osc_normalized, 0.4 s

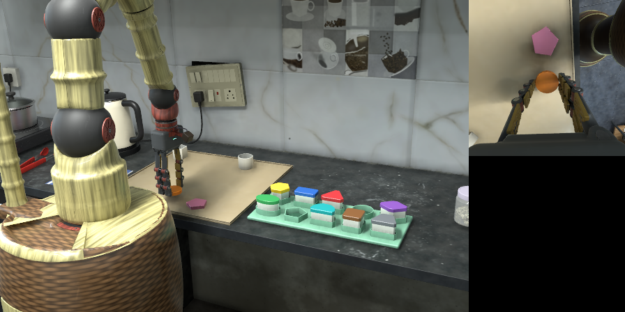R 447 122 55, -1 0 -100, -100 4 0, 54. Camera -730 -866 709, 79 51 -35, 53 -85 -5

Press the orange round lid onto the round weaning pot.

[0.591, -0.078, 0.261, 0.007, -0.010, 0.098, 0.32]
